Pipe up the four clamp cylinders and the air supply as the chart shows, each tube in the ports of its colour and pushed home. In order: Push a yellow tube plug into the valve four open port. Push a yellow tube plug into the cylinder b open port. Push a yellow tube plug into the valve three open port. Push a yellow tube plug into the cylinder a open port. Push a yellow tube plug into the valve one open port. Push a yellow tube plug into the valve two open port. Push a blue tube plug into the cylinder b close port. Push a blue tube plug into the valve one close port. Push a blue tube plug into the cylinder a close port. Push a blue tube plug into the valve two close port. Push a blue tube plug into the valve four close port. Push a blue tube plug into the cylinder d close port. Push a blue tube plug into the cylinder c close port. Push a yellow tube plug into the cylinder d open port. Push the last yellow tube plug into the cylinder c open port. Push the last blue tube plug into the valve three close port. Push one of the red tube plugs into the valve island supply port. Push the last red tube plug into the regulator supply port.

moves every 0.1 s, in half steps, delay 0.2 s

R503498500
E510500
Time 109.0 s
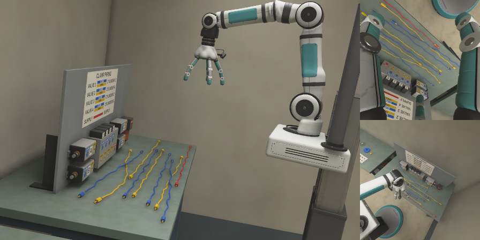C511 R530532669500600500465500406158t500410647i585472647m553573647r447573647l415472647e622453626

E532500
E556501
E566501
E553501
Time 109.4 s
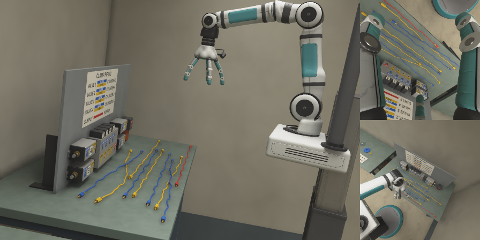C511 R530532668500600500465500406158t500410647i585472647m553573647r447573647l415472647e622453626

hold
hold
hold
hold
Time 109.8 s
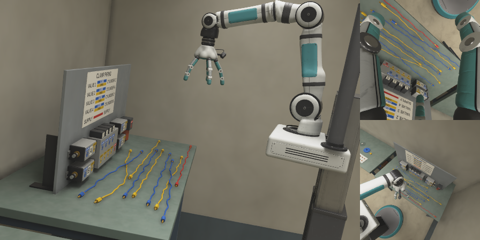C511 R530532668500600500465500406158t500410647i585472647m553573647r447573647l415472647e622453626

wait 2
Rt500502500i497501500m498497500r502497500l503501500
Rt500506501i492503502m495494502r505494502l508503502
Rt500530507i480507505m488483505r512483505l520507505
Rt500533507i480507505m488483505r512483505l520507505
Rt500529504i480506503m488483503r512483503l520506503
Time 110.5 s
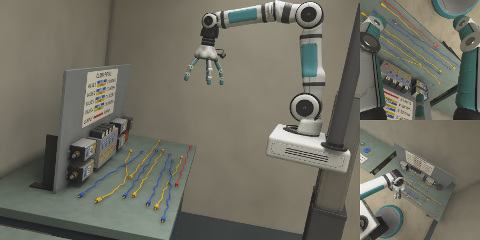C511 R530532668500600500465500406146t500420649i577475649m548566649r452566649l423475649e622453626

Rt500516500i480506502m488483502r512483502l520506502
Rt500510498i480506500m488483500r512483500l520506500
Rt500509498i480506499m488483499r512483499l520506499
Rt500511496i481506497m488483497r512483497l519506497
